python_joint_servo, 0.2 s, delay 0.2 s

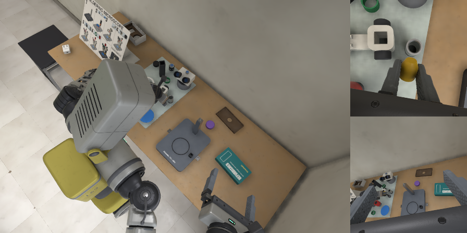R joints 83 135 -31 122 -32 68 1, 237 -363 597, 83 36 -43, 27 -93 -24, 110. L joints 36 39 -57 110 -154 83 61, 469 173 96, 47 3 -88, 7 -100 0, 25. Torso joints 455. Base. Camera 45 -296 1170, 33 28 -90, 75 -65 7
right.servo_j([1.449, 2.348, -0.532, 2.124, -0.556, 1.179, 0.015])
right.gripper.move(0.110)
left.servo_j([0.625, 0.685, -0.993, 1.927, -2.681, 1.444, 1.059])
left.gripper.move(0.025)
torso.move(0.455)
base.move(0.000, 0.000, 0.000)

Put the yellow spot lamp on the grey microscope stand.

left.servo_j([0.648, 0.696, -0.972, 1.968, -2.649, 1.486, 1.058])
left.gripper.move(0.015)
